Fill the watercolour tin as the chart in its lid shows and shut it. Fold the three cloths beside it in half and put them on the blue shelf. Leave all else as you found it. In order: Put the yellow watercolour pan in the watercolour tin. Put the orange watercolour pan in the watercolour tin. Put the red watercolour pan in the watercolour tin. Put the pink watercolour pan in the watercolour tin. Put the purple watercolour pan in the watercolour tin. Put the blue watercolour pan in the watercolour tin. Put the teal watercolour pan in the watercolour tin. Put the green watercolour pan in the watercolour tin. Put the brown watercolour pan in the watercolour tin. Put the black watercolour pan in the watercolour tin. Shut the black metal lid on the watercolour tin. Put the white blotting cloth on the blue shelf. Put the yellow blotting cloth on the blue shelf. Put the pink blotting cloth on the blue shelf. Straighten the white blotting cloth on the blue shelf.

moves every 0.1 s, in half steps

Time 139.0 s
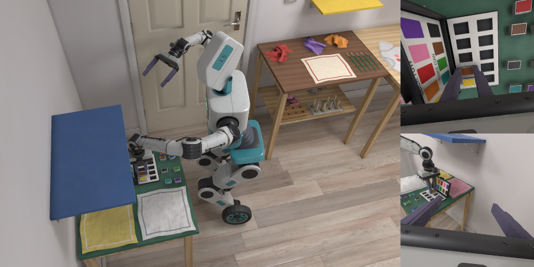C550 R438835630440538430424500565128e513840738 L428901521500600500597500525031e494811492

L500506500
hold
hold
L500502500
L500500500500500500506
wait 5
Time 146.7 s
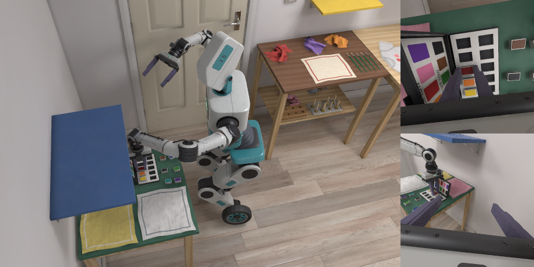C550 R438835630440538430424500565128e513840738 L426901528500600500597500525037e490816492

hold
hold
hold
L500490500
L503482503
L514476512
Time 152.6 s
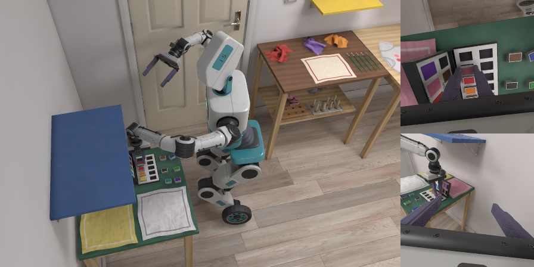C550 R438835630440538430424500565128e513840738 L424899536500600500597500525031e486814497

L501506502
L500506500
L500506500
L500506500
L500508500
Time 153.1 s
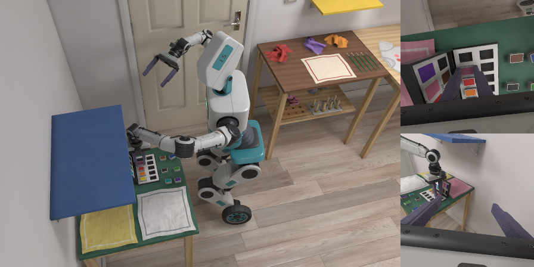C550 R438835630440538430424500565128e513840738 L424900537500600500597500525031e485815497

L500508500
L500506500
hold
hold
L500502500
L500500500500500500506
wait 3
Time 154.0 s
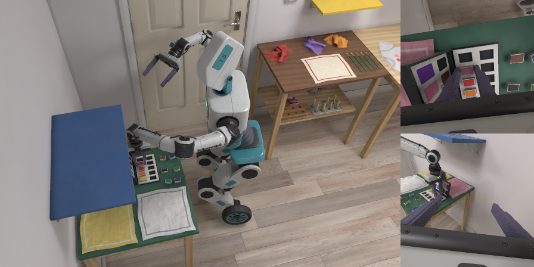C550 R438835630440538430424500565128e513840738 L424901537500600500597500525037e485815497

hold
hold
L500490500
L504480499
L520476489
L542480480
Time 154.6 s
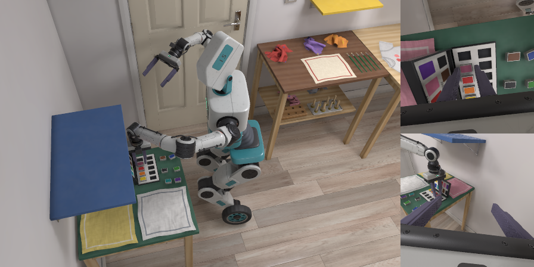C550 R438835630440538430424500565128e513840738 L426898536500600500597500525037e487814496

L567488468500502500500
L584496461
L591500456e576516436
L593500456
L593500456499502498500
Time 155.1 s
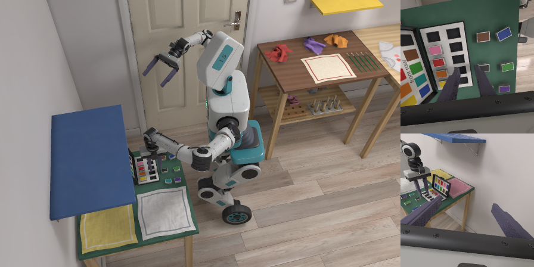C550 R438835630440538430424500565128e513840738 L448896525499600500597501524037e507816480

L593500456
L593500456
L589502457
L573508464499502498500
L553514475
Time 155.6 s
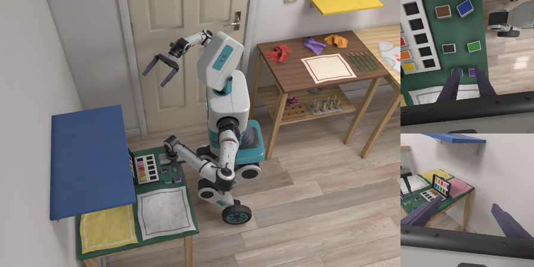C550 R438835630440537429424500565128e513840738 L471896514498600501597501522037e531833467

L529520486
L511524494
L501520497
L500514500499500498500
L500508500
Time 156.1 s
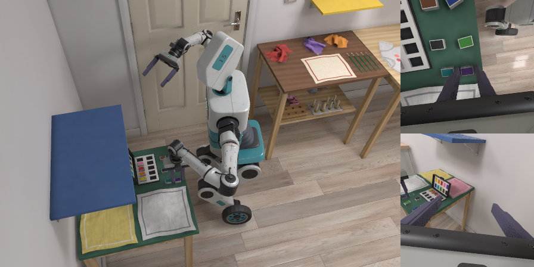C550 R438835630440538430424500565128e513840738 L475902513500600500598500522037e534839466

hold
hold
L498500501500500500497
hold
L500500500
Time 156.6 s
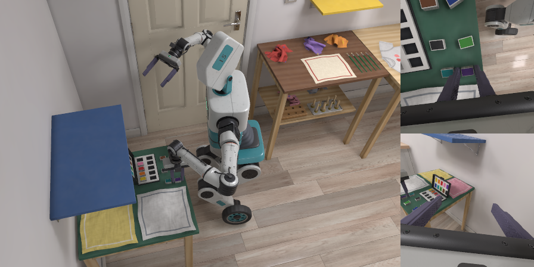C550 R438835630440538430424500565128e513840738 L475902513500600500598500522034e534838466

L500500500500500500497
L500500500500500500497
L500500500500500500497
L500500500500500500497
hold
L500500500500500500497
L500500500500500500497
L500500500500500500497
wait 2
L500492500500500500497
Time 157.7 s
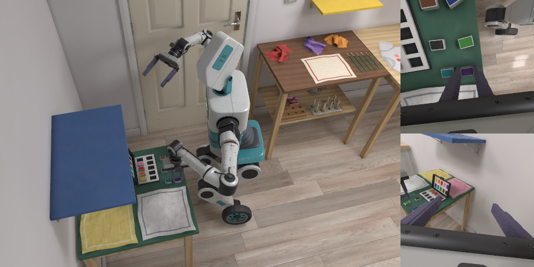C550 R438835630440538430424500565128e513840738 L475902513500600500598500522031e534838466

L500482500
L496472501
L489468506
L465478522e462450512
L440490536
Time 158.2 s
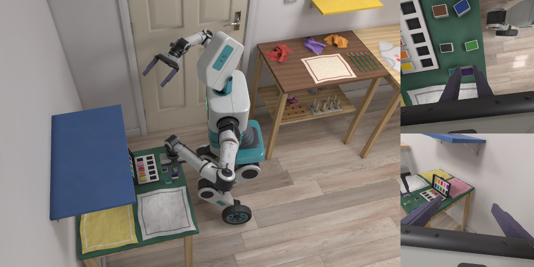C550 R438835630440538430424500565128e513840738 L469895516500600500598500522031e530831467

L426498545500498500500
L422500546
L421500548
L421500548
L420500546501498502500
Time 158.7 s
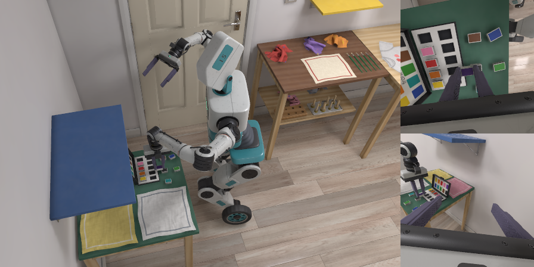C550 R438835630440538430424500565128e513840738 L448895529501600499597500523031e507814481

L420500546
L420500546
L422500546
L422500546501498502500
L428502544e442520550
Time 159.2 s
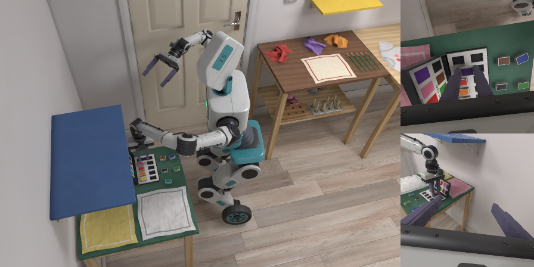C550 R438835630440538430424500565128e513840738 L427895542500600499597500524031e488811498

L452508528e460528527
L478514511e481524506
L492512502
L498510501
L500506500
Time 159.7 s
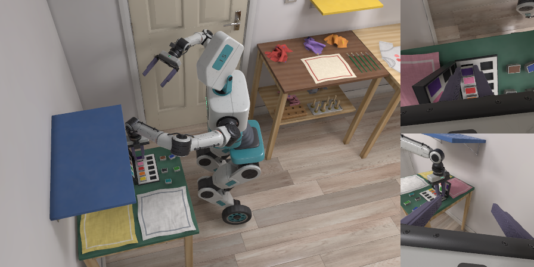C550 R438835630440538430424500565128e513840738 L422898545500600500597500524031e482816501

hold
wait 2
L500502500
L499504503
L501506502
L501506502
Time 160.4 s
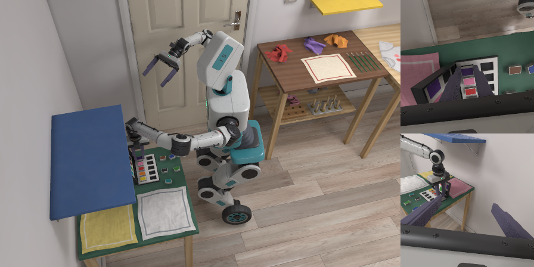C550 R438835630440538430424500565128e513840738 L422899545500600500597500524031e481816502

L500506500
L500508500
L500508500
L500508500
L500506500
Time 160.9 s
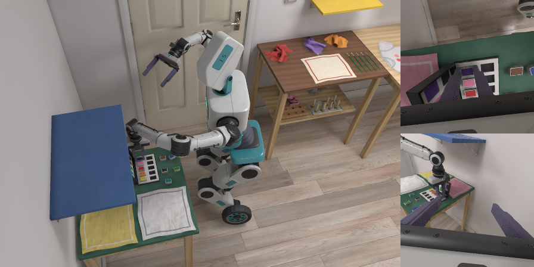C550 R438835630440538430424500565128e513840738 L422901545500600500597500524031e481817502

L500504500
hold
hold
L500502500
L500500500500500500506
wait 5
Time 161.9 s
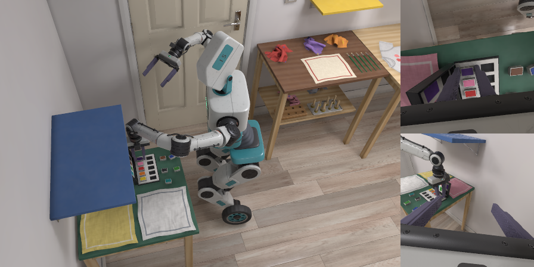C550 R438835630440538430424500565128e513840738 L422901545500600500597500524037e481817502

L500490500
L503480501
L521476502500494500500
L545480504500490500500
L572488508500484500500e534486468
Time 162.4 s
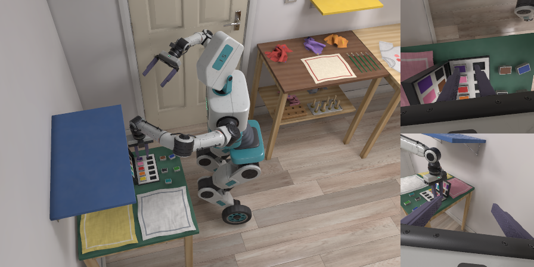C550 R438835630440538430424500565128e513840738 L429896546499600500596501530037e484814499

L590496511499480498500
L598500511501478497500
L600500512501478497500
L600500512499478498500
L596500511499480498500
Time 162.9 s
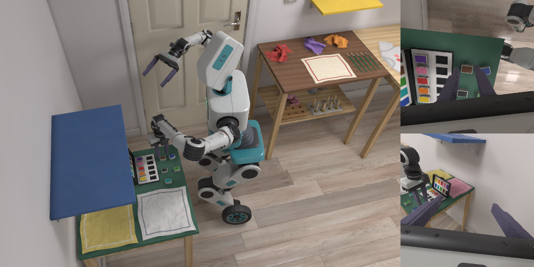C550 R438835630440538430424500565128e513840738 L456896549499600500587501549037e496809490

L576506509501484497500e527498481
L552514506501488497500e515506487
L527520504e501506496
L509522501500498500500e494506500
L500522500
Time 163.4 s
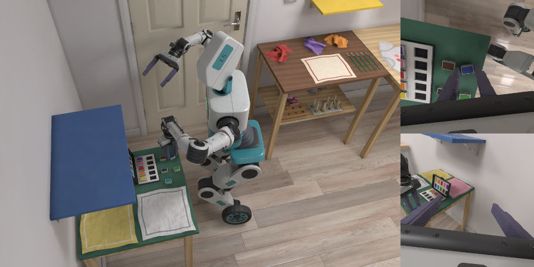C550 R438835630440538430424500565128e513840738 L465900550499600500584501555037e500810487

L500516500
L500508500
hold
hold
L500500500500500500497
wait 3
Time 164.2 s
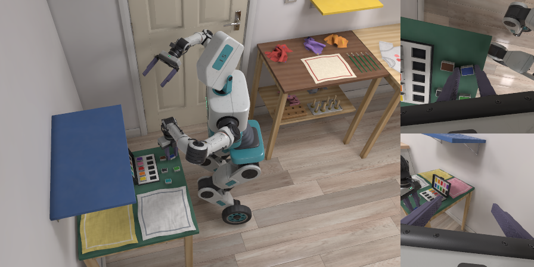C550 R438835630440538430424500565128e513840738 L465902550500600500584500555035e499810487

L500500500500500500497
hold
L500500500500500500497
hold
L500500500500500500497
L500500500500500500497
L500500500500500500497
hold
L500500500500500500497
L500498500
L500490500
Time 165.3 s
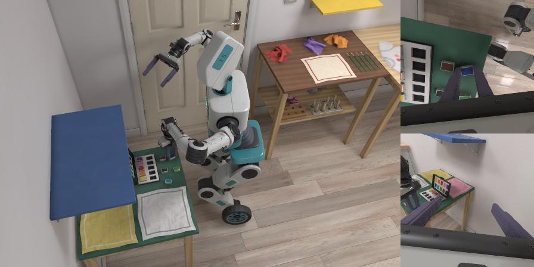C550 R438835630440538430424500565128e513840738 L465902550500600500584500555031e499810487

L500482500
L497474499
L493470490499502498500
L478478465499510498500
L462490441500516500500
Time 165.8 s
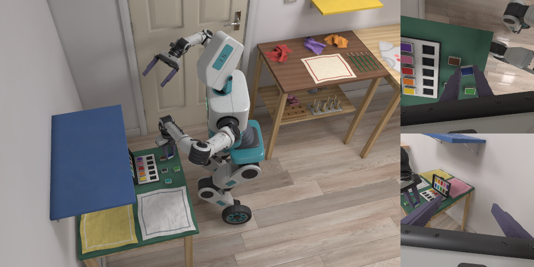C550 R438835631440538430424500565128e513840738 L462895545500600500586500551031e502810485

L452498429500520500500
L449500426500522500500
L448502424498522501500e512528479
L450502423498520501500e509528482
L451500425499520503500
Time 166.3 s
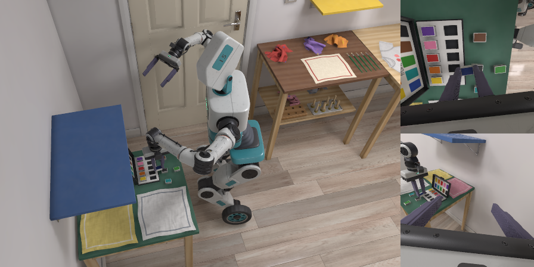C550 R438835630440538430424500565128e513840738 L448896524501600500594499533031e507818479

L455500431499520503500
L468508453498514501500
L485514480
L494514494
L497510499
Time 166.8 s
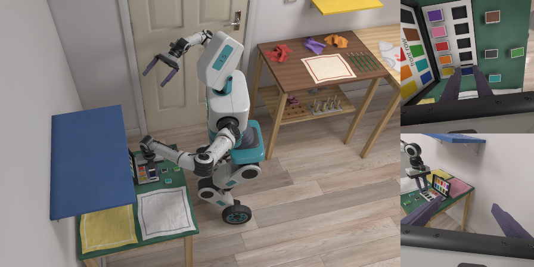C550 R438835630440538430424500565128e513840738 L442898515500600500597500525031e506820478

L500506500
hold
hold
hold
L501502502
L499504503
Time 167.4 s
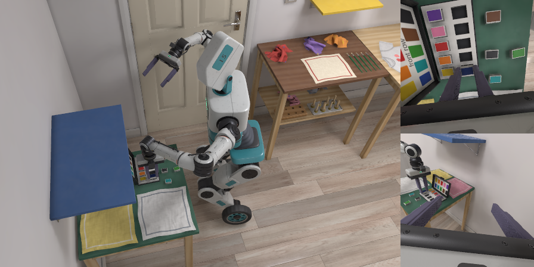C550 R438835630440538430424500565128e513840738 L442899516500600500597500525031e506820478

L501506502
L501506502
L500506500
L500506500
L500508500
L500512500
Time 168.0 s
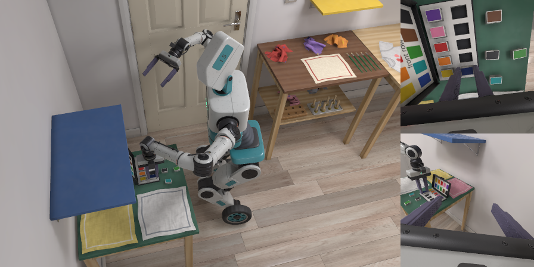C550 R438835630440538430424500565128e513840738 L442900516500600499597500525031e506821478

hold
hold
hold
hold
hold
L500500500502500499506
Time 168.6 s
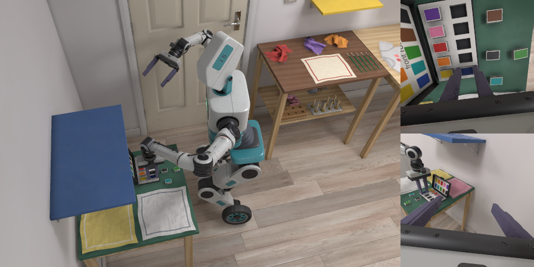C550 R438835630440538430424500565128e513840738 L443901516500600499597500525031e506821478

hold
hold
L498498501
hold
hold
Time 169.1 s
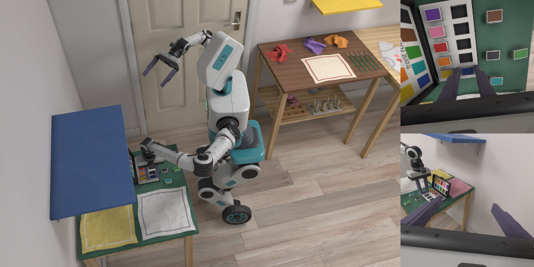C550 R438835630440538430424500565128e513840738 L442901516500600500597500525037e506821478

hold
L500492500
L504482499
L520476496500502500500
L543480489500506500500
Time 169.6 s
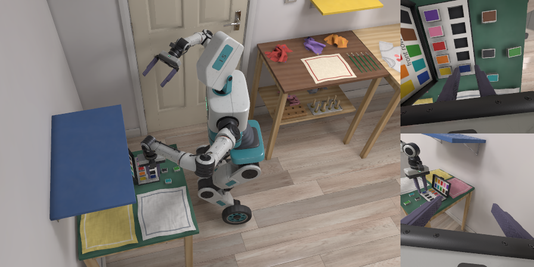C550 R438835630440538430424500565128e513840738 L445897515500600500597500524037e508820477

L567488481498508501500
L581496478500508500500
L570506482500506500500
L549514489499504498500
L523520495
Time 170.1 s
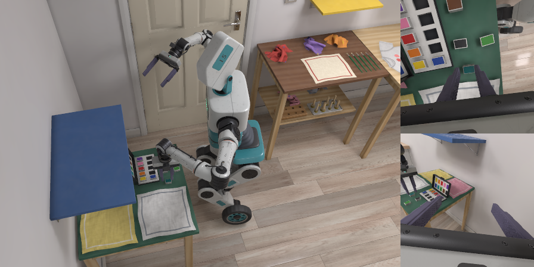C550 R438835630440538430424500565128e513840738 L462898511499600500598501518037e524829469

L508524498
L502522499
L500514500
L500506500
hold
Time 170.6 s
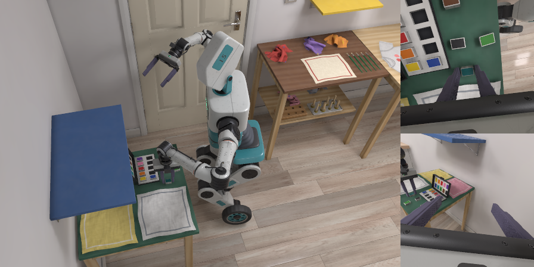C550 R438835630440538430424500565128e513840738 L463902511500600500598500518037e524830469

hold
L498500501500500500497
hold
hold
hold
L499500498500500500497
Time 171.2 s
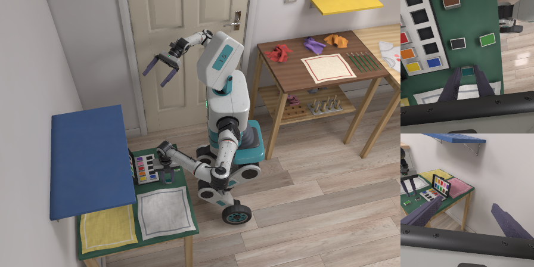C550 R438835630440538430424500565128e513840738 L462902511500600500598500518032e524830469

hold
L500500500500500500497
hold
L500500500500500500497
L500500500500500500497
L500500500500500500497
L500500500500500500497
hold
L500498500
L500490500
L500480500
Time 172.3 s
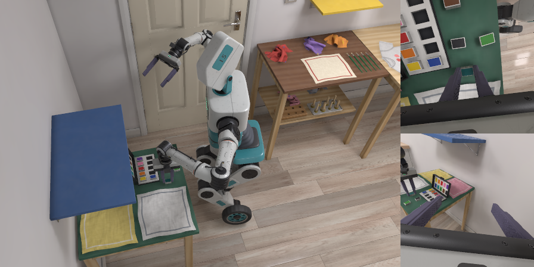C550 R438835630440538430424500565128e513840738 L462901511500600500598500518031e524830469

L495472504e496496501
L485470511
L458480526500496500500
L429492542500492500500
L417500550500492500500
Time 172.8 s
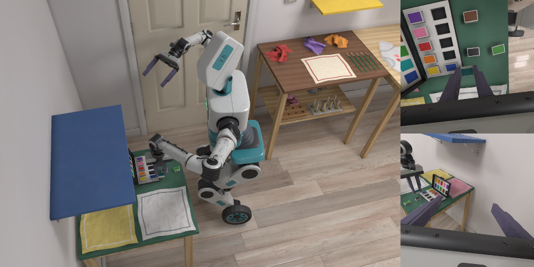C550 R438835630440538430424500565128e513840738 L451895517500600500598500522031e515822474

L419502549500494500500
L444508535501496502500
L470514518
L489514506
L496510501
